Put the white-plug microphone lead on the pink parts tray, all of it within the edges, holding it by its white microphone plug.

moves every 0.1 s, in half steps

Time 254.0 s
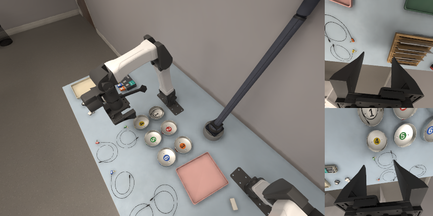C556 R460653349502600500558499418075 L526659222500600501559501419075

R500500500500500500488
R508504504500506497500
R518510511501518492480
R534520522501532484500
R551530531500550477487
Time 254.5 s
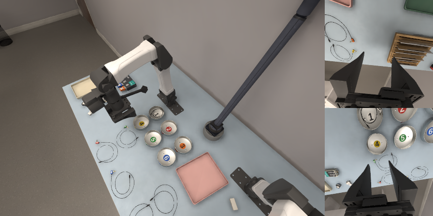C556 R462656351506600502553498415040 L526659222500600501559501419075

R562532539499562473500
R568534536498570474488
R569534531497574472500
R571536527497576472500
R565536523497576472500
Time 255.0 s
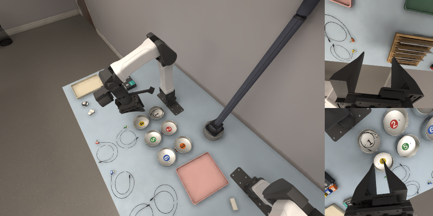C556 R474663361525597499515495401026 L526659222500600501559501419075

R561536521497576472500
R557536519498576474500
R553536517498576474500
R550538513497570477500
R543538507497562480500
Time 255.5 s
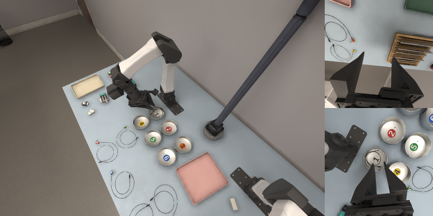C556 R486670368540591487472499404026 L526659222500600501559501419075

R537546499496548485500
R531558491497534492500
R522562486496522498500
R510560480497516502500
R497546480
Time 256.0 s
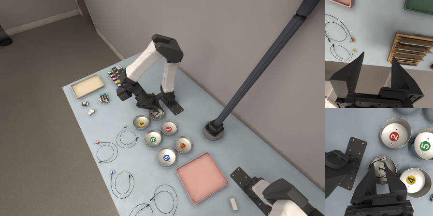C556 R493679368545587481456503410026 L526659222500600501559501419075

hold
hold
R494510489
hold
hold
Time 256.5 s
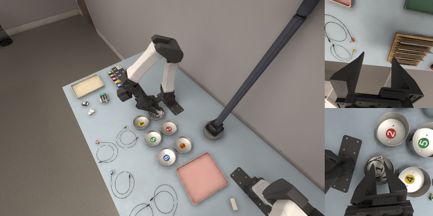C556 R492682367541589479454501411026 L526659222500600501559501419075

R502506493497504500500
R501514492494508505500
R500526490492514509500
R499536488487520512500
R496540485486520515500
R497536482488516514500
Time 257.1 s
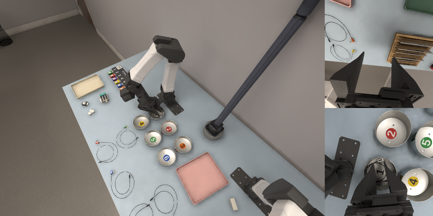C556 R494685367538589475449497414026 L526659222500600501559501419075

R497528480490510513500
R494518482
hold
hold
hold
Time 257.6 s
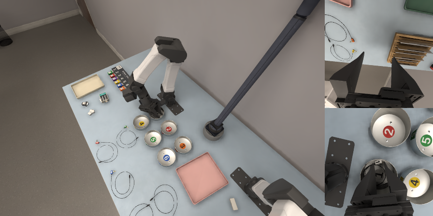C556 R494689365533590471447492416026 L526659222500600501559501419075

R500502493
hold
hold
hold
hold
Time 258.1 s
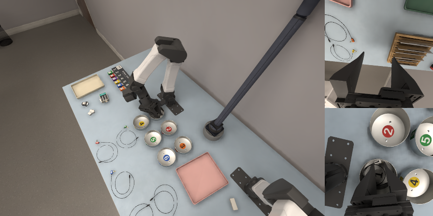C556 R493689365533590470447492416026 L526659222500600501559501419075

R511496492498502497500
R520492493498502494497
R521492491
hold
R518492494500502493497
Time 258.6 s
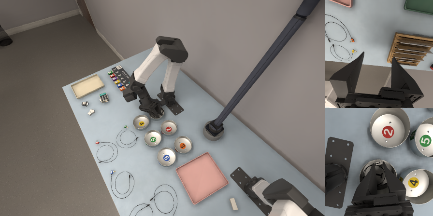C556 R494689365532590470447492416020 L526659222500600501559501419075

hold
R518494494498502491497
hold
R516492495497502492497
hold
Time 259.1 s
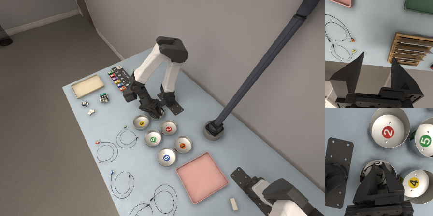C556 R494689365533590471447492416019 L526659222500600501559501419075

R516492495497500492497
hold
hold
R515482496498502497500
R508468497498502501497
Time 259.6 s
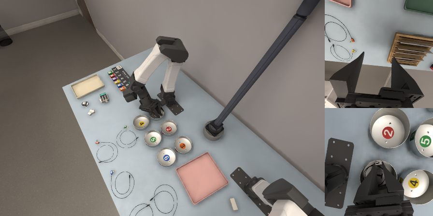C556 R494688365532590471447492416017 L526659222500600501559501419075

R502440499497500510500
R494408499497500520497
R485366494495500536500
R484330489493500553500
R492302486487500565500
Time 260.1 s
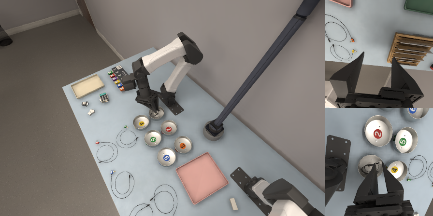C556 R488669362508593465452473416017 L526659222500600501559501419075

R500288483485500569500
R503288480480502566500
R501292474476500561500
R493298468471500555500
R486298458467498553500
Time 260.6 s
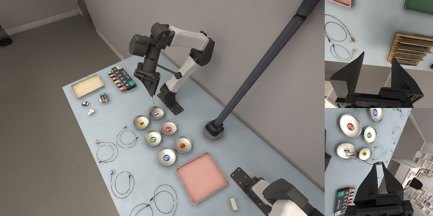C556 R486627356467579448477440424017 L526659222500600501559501419075

R484298452463494548500
R479300446461492542500
R478298441459490539500
R482294436455486537500
R492288433453482538500
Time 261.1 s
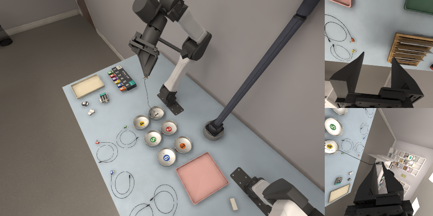C556 R483589347453552429503420440017 L526659222500600501559501419075

R503286435451480537500
R523298440449476536500
R537316449451476532500
R553348457458474527500
R563380457464470522500
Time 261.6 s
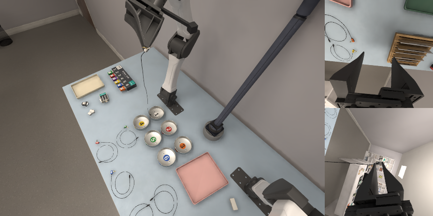C556 R490554336461518410531410468017 L526659222500600501559501419075

R567418446475468517500
R569450425486466511500
R576470402492466509500
R582482380494470509500
R589496360497476510500
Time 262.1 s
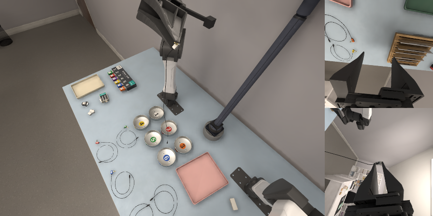C556 R509547322489509401543411487017 L526659222500600501559501419075

R598498351494480512500
R603494362490486513500
R605484387484490515500
R600476417479492516500
R593474437478494514500
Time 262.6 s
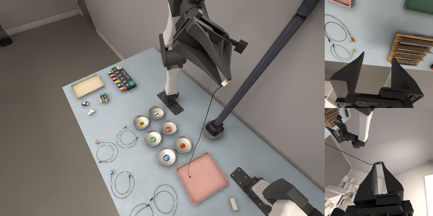C556 R532550300505509400551414495017 L526659222500600501559501419075

R583476454481496514500
R576480468482498516500
R566482475484500515500
R554486482486500515500
R533488487
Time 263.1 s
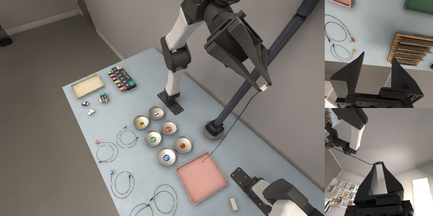C556 R547548297510502401557418504017 L526659222500600501559501419075

R515490486492504509500
hold
hold
hold
hold
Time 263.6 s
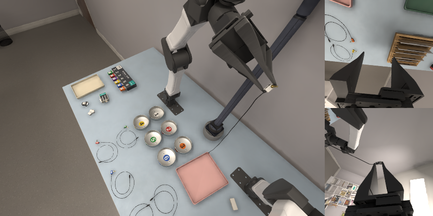C556 R548548296509501400560420504017 L526659222500600501559501419075

hold
hold
hold
hold
hold
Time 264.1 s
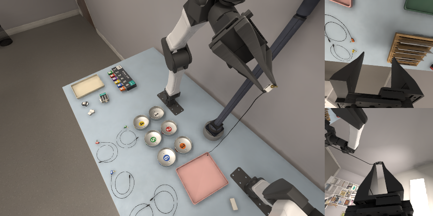C556 R547548296509501400560420504017 L526659222500600501559501419075

hold
hold
hold
hold
hold
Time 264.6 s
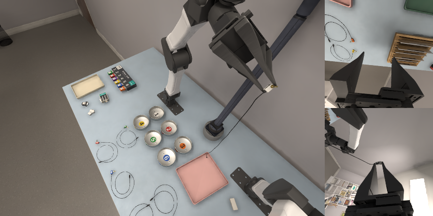C556 R547548296509501400560420504017 L526659222500600501559501419075

hold
hold
hold
hold
hold
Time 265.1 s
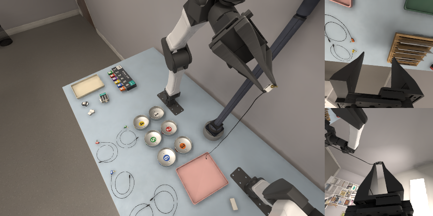C556 R547548296509501400560420504017 L526659222500600501559501419075

hold
hold
hold
hold
hold
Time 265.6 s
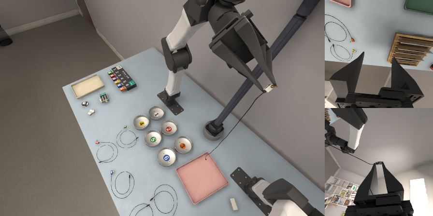C556 R547548296509501400560420504017 L526659222500600501559501419075

hold
hold
hold
hold
hold
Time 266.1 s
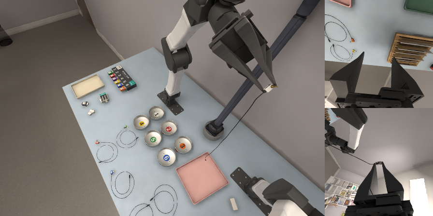C556 R547548296509501400560420504017 L526659222500600501559501419075

hold
hold
hold
hold
hold
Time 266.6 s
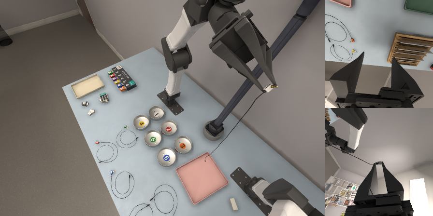C556 R548548296509501400560420504017 L526659222500600501559501419075

hold
hold
hold
hold
hold
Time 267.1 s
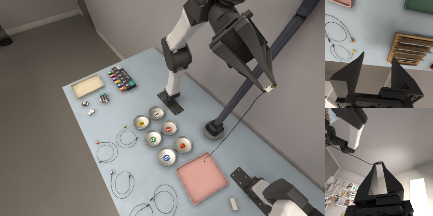C556 R548548296509501400560420504017 L526659222500600501559501419075

hold
hold
hold
hold
hold
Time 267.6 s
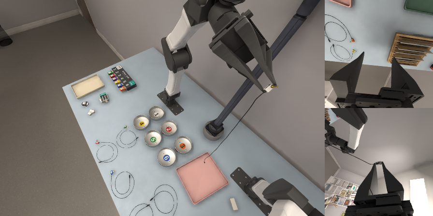C556 R548548296509501400560420504017 L526659222500600501559501419075

hold
hold
hold
hold
hold
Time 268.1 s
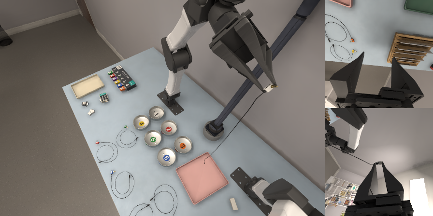C556 R548548296509501400560420504017 L526659222500600501559501419075

hold
hold
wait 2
R502502493498498507500
R504512492499494516500
R506534491505488526500
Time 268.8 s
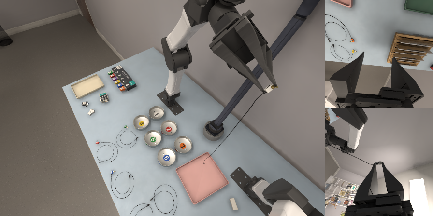C556 R548549296509501400561421504017 L526659222500600501559501419075

R508554494509480536500
R504570502511474544500
R504588505514470552500
R505604506516464558500
R507614502516458564500
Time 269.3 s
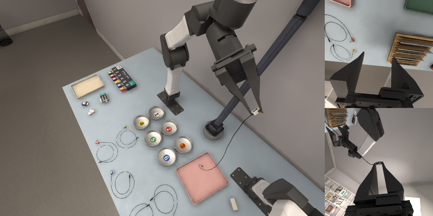C556 R549566293518518403578438503017 L526659222500600501559501419075

R504624499514452568500
R505632496513448573500
R502632499511442574500
R502628503507438575500
R499624508505434576500
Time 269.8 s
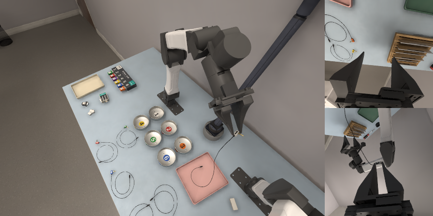C556 R549593292530542414594472520017 L526659222500600501559501419075

R497626512504432575500
R494626515504430575500
R489630516503428573500
R488632514503426573500
R488634511504426572500
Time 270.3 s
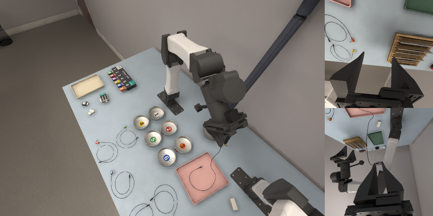C556 R548619294537563432585507553017 L526659222500600501559501419075

R490632507503424570500
R492636503505422569500
R501648502508420567500
R510654503510418566500
R517652502509418561500
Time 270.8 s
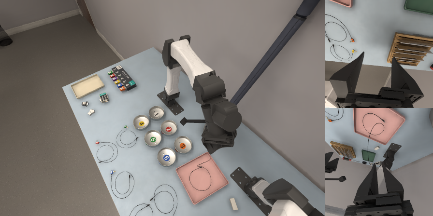C556 R546643296534580451549530582017 L526659222500600501559501419075

R522644499506418558500
R525638493504418555500
R524634489504420552500
R520632487502422549500
R515626486502424546500
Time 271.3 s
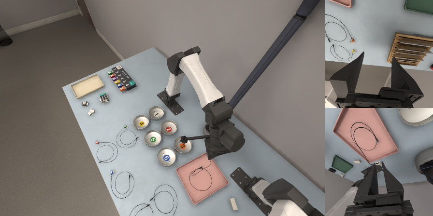C556 R551668298525592471499530595017 L526659222500600501559501419075

R506612485501426544500
R500594483501428542500
R494570482499430538500
R491550484498434537500
R490532487497448530500
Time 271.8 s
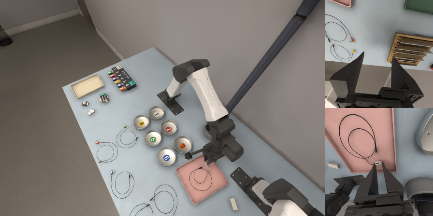C556 R551684297513597481457523587017 L526659222500600501559501419075

hold
hold
R497516500
hold
hold
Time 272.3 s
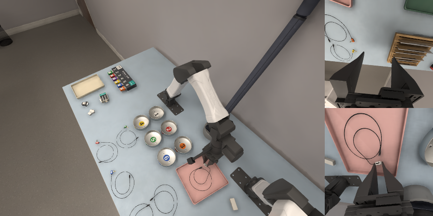C556 R551684295509598480444521580017 L526659222500600501559501419075

hold
hold
hold
hold
hold
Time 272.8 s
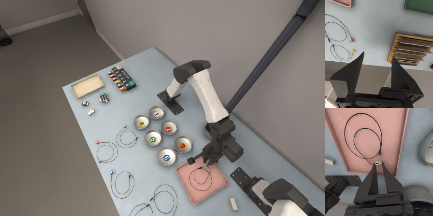C556 R551684295509598480443521580017 L526659222500600501559501419075

hold
hold
hold
hold
hold
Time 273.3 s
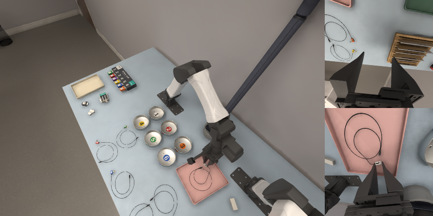C556 R551684295508598480443521580017 L526659222500600501559501419075

hold
hold
hold
R498524504
R498528504504496505519
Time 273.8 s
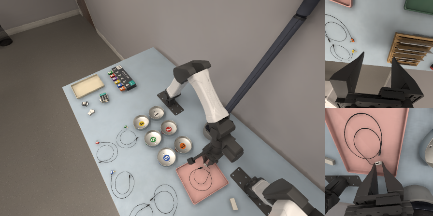C556 R551685295508598480443521580017 L526659222500600501559501419075

hold
hold
hold
R500516503
R501500502
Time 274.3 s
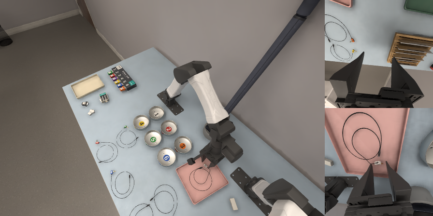C556 R551686295508598481443521580036 L526659222500600501559501419075

R502478503
R501452502501496504503
R498422497500496503520
R490392490
R479374489498498501513
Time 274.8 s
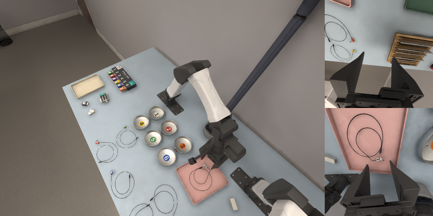C556 R551680294507598482442519579056 L526659222500600501559501419075

R470368490
R465374494500498503506
R463398501
R468426511
R476452515
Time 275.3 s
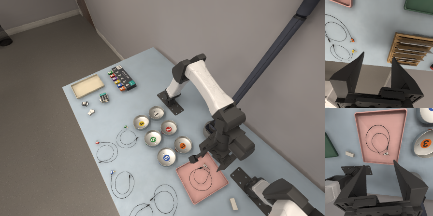C556 R547661290508597479443522579075 L526659222500600501559501419075

hold
hold
hold
hold
hold
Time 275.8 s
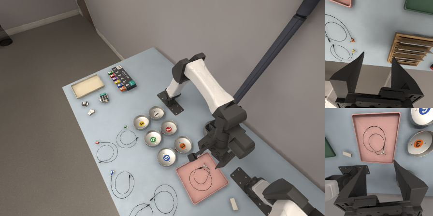C556 R546659292506598482442518579075 L526659222500600501559501419075

hold
hold
hold
hold
hold
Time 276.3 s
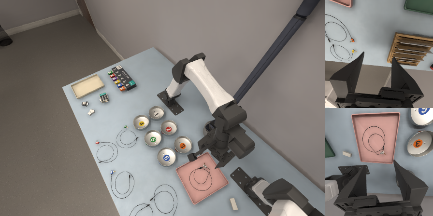C556 R546659293506598483442518579075 L526659222500600501559501419075

hold
hold
hold
hold
hold
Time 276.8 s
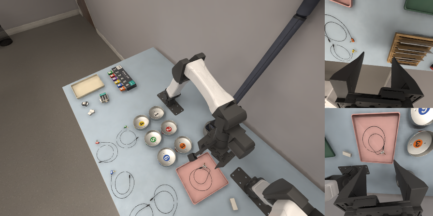C556 R546659293506598483442518579075 L526659222500600501559501419075

hold
hold
hold
hold
hold
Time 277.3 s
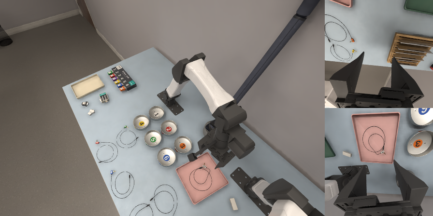C556 R546659293506598483442518579075 L526659222500600501559501419075

hold
hold
hold
hold
hold
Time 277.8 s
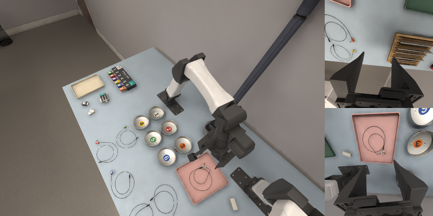C556 R546659293506598482442518579075 L526659222500600501559501419075

hold
hold
hold
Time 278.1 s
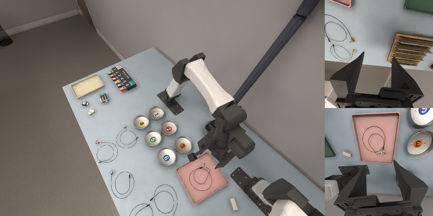C556 R546659293506598482442518579075 L526659222500600501559501419075

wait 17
R496484498
done
